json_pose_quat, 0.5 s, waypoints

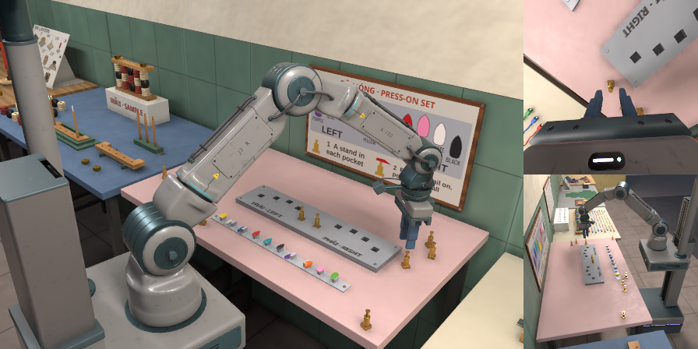R 623 -177 903, 0 0 -100, 54 84 0, 30. Base. Camera -279 -731 1581, 56 69 -45, 78 -63 1
{"arm": {"position": [0.623, -0.177, 0.903], "rotation": [0.001, -0.282, -0.959, 0.001], "gripper": 0.030}, "base": [0.000, 0.000, 0.000]}

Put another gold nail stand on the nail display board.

{"arm": {"position": [0.627, -0.180, 0.850], "rotation": [0.001, -0.264, -0.964, 0.001]}}
